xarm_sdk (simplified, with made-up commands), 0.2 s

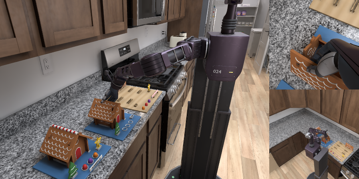R 209 -621 1059, 58 -55 -59, -73 -3 -68, 3, tips 12 30 105, 18 45 106, 4 45 105, -11 41 103, -23 41 91. Base. Camera 1054 -219 1544, -88 -23 -41, -24 97 -1
arm.set_servo_cartesian([208.9, -621.3, 1059.2, -130.9, -25.0, -113.4])
arm.set_gripper_position(27)
arm.move_thumb(12.1, 30.0, 104.8)
arm.move_index(17.5, 45.3, 105.9)
arm.move_middle(4.0, 45.0, 104.9)
arm.move_ring(-11.4, 41.1, 102.6)
arm.move_little(-23.2, 40.9, 91.5)
base.move(0.0, 0.0, 0.0)

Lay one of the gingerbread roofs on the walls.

arm.set_servo_cartesian([204.4, -619.8, 1056.0, -130.9, -24.9, -113.4])
arm.set_gripper_position(0)
arm.move_thumb(11.6, 46.5, 98.8)
arm.move_index(16.8, 34.1, 101.4)
arm.move_middle(3.1, 44.1, 104.5)
arm.move_ring(-9.4, 35.1, 99.6)
arm.move_little(-23.2, 40.9, 91.4)
base.move(0.1, 0.0, 0.0)
